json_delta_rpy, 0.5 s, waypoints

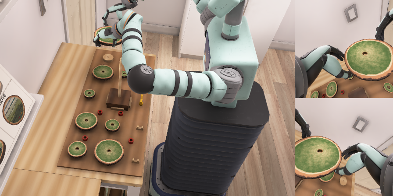R 522 -156 299, 5 33 -94, 99 -15 0, 39, tips 12 13 105, 20 64 105, 5 65 105. L 525 -23 300, 3 -34 -94, -100 -6 -1, 47, tips 8 -11 104, 16 -73 105, 3 -68 105. Base. Camera 347 1019 1083, -2 -69 -72, -99 -8 10

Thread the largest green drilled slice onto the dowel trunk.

{"right": {"position": {"x": -11.5, "y": 67.3, "z": -6.0}, "rotation": {"roll": 0.2, "pitch": 0.0, "yaw": 0.8}, "grip": 0.30, "thumb": {"thumb_x": 8.1, "thumb_y": 4.1, "thumb_z": 0.0}, "index": {"index_x": 0.7, "index_y": -2.2, "index_z": 0.6}, "middle": {"middle_x": 0.0, "middle_y": -0.9, "middle_z": 0.3}}, "left": {"position": {"x": -13.0, "y": 61.1, "z": -6.0}, "rotation": {"roll": -0.1, "pitch": 0.5, "yaw": 0.2}, "grip": 0.64, "thumb": {"thumb_x": 4.9, "thumb_y": 3.2, "thumb_z": 0.7}, "index": {"index_x": 0.9, "index_y": 1.5, "index_z": -0.1}, "middle": {"middle_x": 0.3, "middle_y": -2.8, "middle_z": 0.0}}, "base": {"forward": 0.0, "left": -0.3, "turn_left": 0.0}}
